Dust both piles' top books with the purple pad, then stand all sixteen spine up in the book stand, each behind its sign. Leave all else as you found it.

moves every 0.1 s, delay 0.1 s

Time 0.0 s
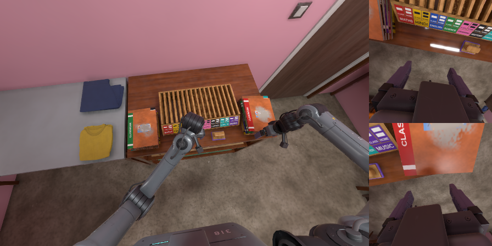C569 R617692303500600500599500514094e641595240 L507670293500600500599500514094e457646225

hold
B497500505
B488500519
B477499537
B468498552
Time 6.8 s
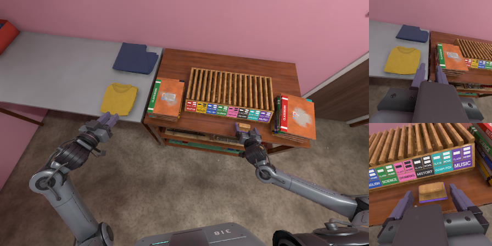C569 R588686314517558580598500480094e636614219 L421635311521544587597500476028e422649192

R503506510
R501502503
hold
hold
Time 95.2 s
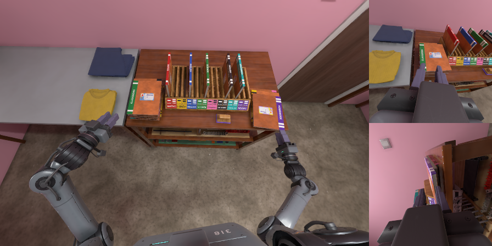C569 R637687307500509600500600491028e582649199 L421635311522544587597500476028e422649193

R505503523
R502501520
R501500513499501500500
R500500506
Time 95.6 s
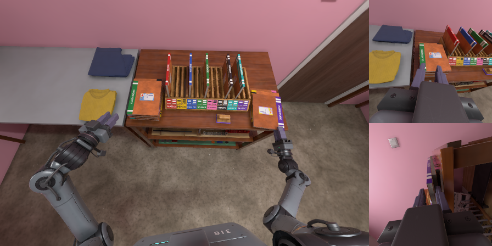C569 R639690315500499600500600501028e588649208 L421635311522544587597500476028e422649192

R500500502
hold
hold
R500500500500500500472
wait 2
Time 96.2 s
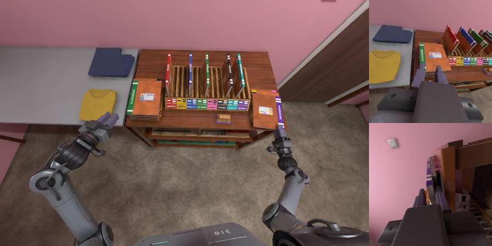C569 R639690317501500600500600500028e588649209 L421635311522544587597500476028e422649192

hold
hold
hold
R500497500
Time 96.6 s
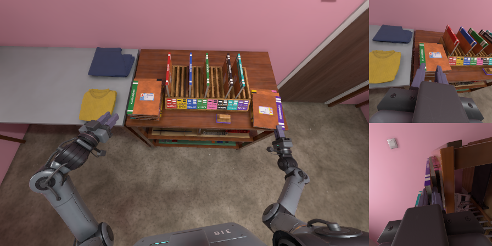C569 R639690317501500600500600500012e588649209 L421635311522544587597500476028e422649192

R500490501
R500480503501499498500
R497469511500498493500
R494460519499497488500
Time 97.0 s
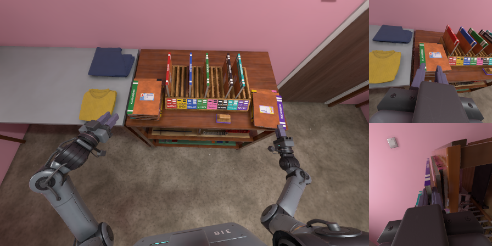C569 R639686317500502600501600498012e586649207 L421635311521544587597500476028e422649193

R492456523499496485500
R492457524499495484500
R493458525499495484500
R493458525499495484500
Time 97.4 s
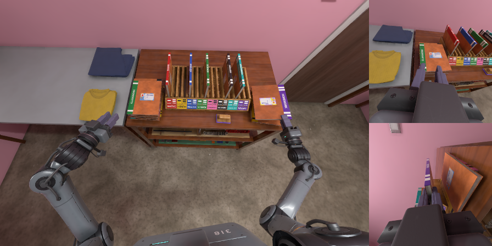C569 R636671325496507600520598494012e586649207 L421635311521544587597500476028e422649192

R491460525498496484500
R490462524498496484500
R489465524499496484500
R488467524499496484500
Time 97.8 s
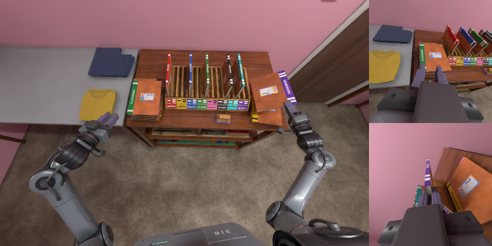C569 R632654336492514599545589491012e592648211 L421635311522544587597500476028e422649192

R486470524498496484500
R484473524498497484500e510495519
R483476525499497484500e507496520
R481479525500497484500
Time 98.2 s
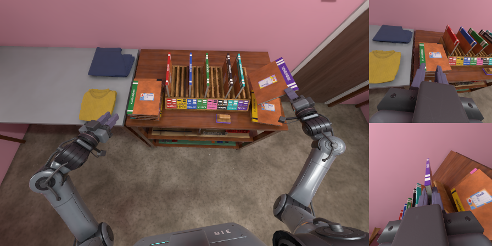C569 R626639348491523597569571489012e598645218 L421635311521544587597500476028e422649192

R479483524500497484500
R478486524500497483500
R476488525500497483500
R475491525499498484500
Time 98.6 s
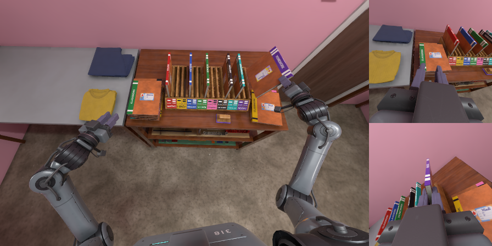C569 R617631359494528596586550491012e601643226 L421635311521544587597500476028e422649193

R475492524499498483500
R475493523500497483500
R475495522500497484500
R476497521500497484500
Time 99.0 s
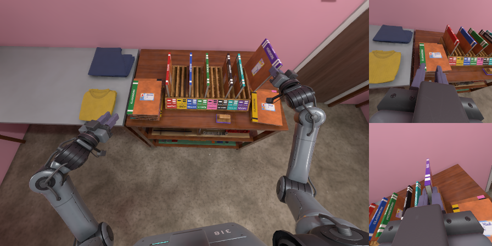C569 R607629369499532595596528492012e602641235 L421635311521544587597500476028e422649192

R479501517500497485500
R484505512499497487500
R492504506500498493500
R498500502501499498500
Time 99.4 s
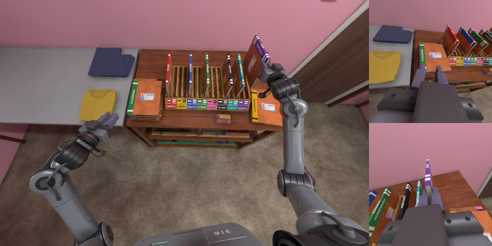C569 R597629377503535594600502496012e602638241 L421635311521544587597500476028e422649192

hold
hold
hold
hold
R500508498503500500500
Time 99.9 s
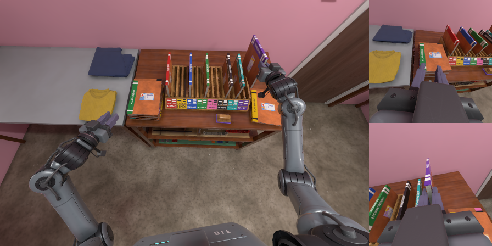C569 R596630378503535594600500497012e603638241 L421635311522544587597500476028e422649193

R500518495505500500500
R499525486509500500500
R499524478513500499500
R499527474515500499500
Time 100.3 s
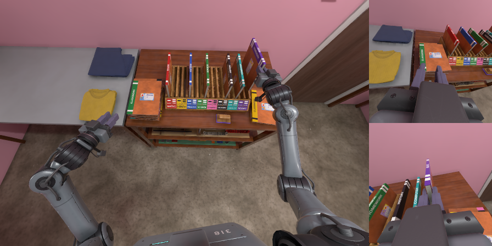C569 R596636375503528596600500497012e602641234 L421635311522544587597500476028e422649192

R500526475515500500500
R500518476510500500500
R499509478504500500500e501501477
R500512490499500500500
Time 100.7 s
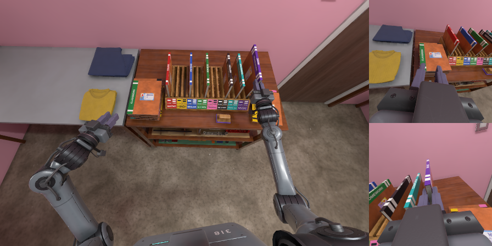C569 R596647364503508600600500497012e598645219 L421635311522544587597500476028e422649193

R501521503497500500500
R500529509495500500500
R499528510496500500500
R500516507498500500500
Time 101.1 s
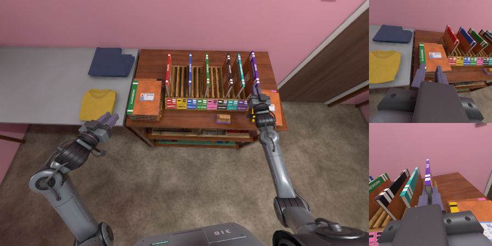C569 R596656363503512599600500497012e598645218 L421635311521544587597500476028e422649193

R500504503
hold
hold
hold
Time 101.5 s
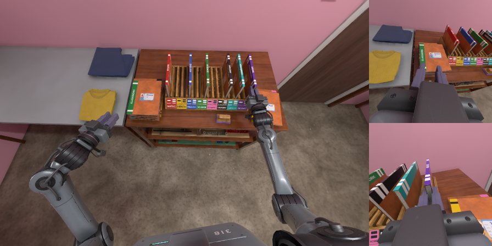C569 R596660365503514599600500497012e597646220 L421635311522544587597500476028e422649192

hold
hold
hold
hold
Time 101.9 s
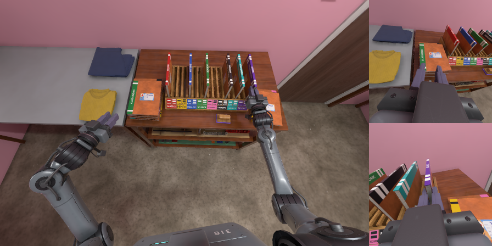C569 R596660365503514599600500497012e597646220 L421635311522544587597500476028e422649192

hold
R500501500500500500516
R500501499
hold
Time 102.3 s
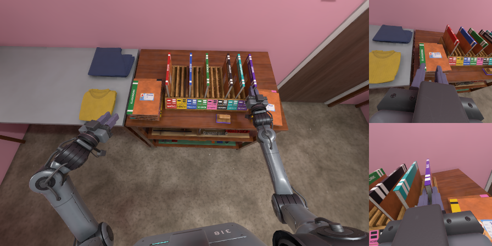C569 R596660365503514599600500497012e597646220 L421635311522544587597500476028e422649192

R500500498
R500500497
R500500496
R500499496
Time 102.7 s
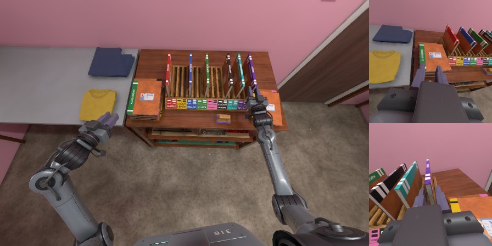C569 R596660364503514599600500497028e597646219 L421635311522544587597500476028e422649192

R500498494
R500498489
R500498483
R501499471499499497500
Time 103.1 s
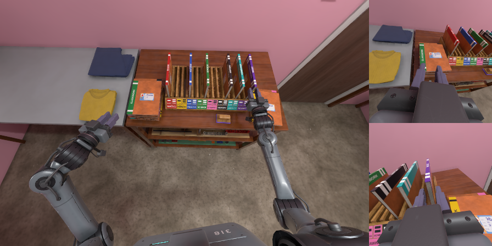C569 R596659361503514599600500497028e597646216 L421635311522544587597500476028e422649192

R502500461499498493500
R505503467499497488500
R508506480499496484500
R509508491499495483500
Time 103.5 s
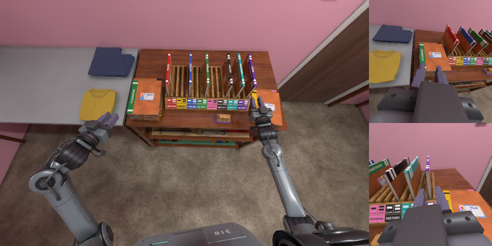C569 R597660346502515599599486500028e602643203 L421635310522544587597500476028e421649193

R509509495498495483500
R509511494498495483500
R509511494498495483500
R510510495497496483500
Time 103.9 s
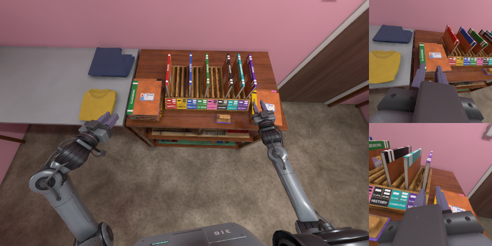C569 R601664343499517598593464508028e609638200 L421635311522544587597500476028e422649192

R511510497497497483500
R511510498497497483500
R512511498497497483500
R514511499497497483500
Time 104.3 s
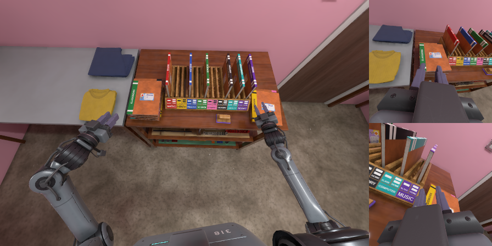C569 R606669341499523597578439515028e615634200 L421635311522544587597500476028e422649192

R515511500496498483500
R516511502496499483500
R517510503496500483500
R518511505495501483500
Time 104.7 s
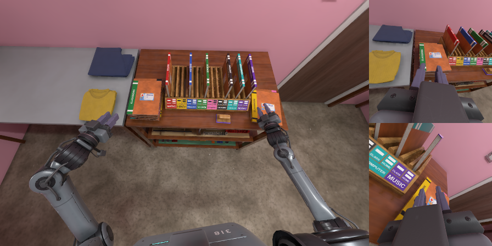C569 R613674342503528596558422521028e620631203 L421635311522544587597500476028e422649192

R519510507494502483500
R521510508494502484500
R522511508494503484500
R521511508494503483500
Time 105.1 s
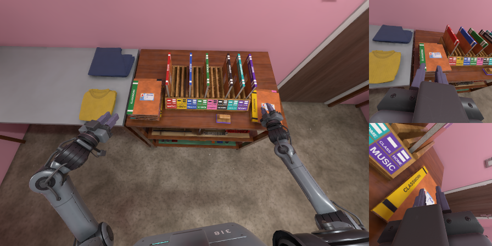C569 R622678345513534593537411527028e622630208 L421635311521544587597500476028e422649192

R520510510495503484500
R518511514495502485500
R515513516495501486500
R509512511497501491500
